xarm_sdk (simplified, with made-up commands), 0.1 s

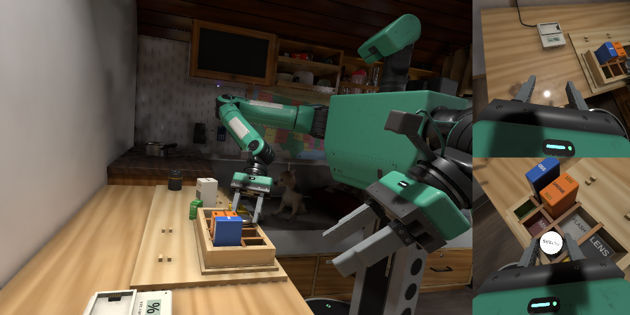R 520 -25 840, 42 47 -78, 74 -67 0, 51. L 573 326 947, 57 -41 -71, -58 -82 1, 60. Camera 833 534 1096, -43 -89 -15, -90 42 10
right.set_servo_cartesian([519.7, -24.8, 839.6, -179.9, -39.0, 48.1])
right.set_gripper_position(393)
left.set_servo_cartesian([573.4, 326.1, 947.3, 179.3, -44.6, -34.6])
left.set_gripper_position(463)

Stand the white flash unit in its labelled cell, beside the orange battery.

right.set_servo_cartesian([519.8, -24.9, 841.8, -179.8, -39.0, 48.1])
right.set_gripper_position(455)
left.set_servo_cartesian([573.2, 326.1, 947.5, 179.3, -44.6, -34.6])
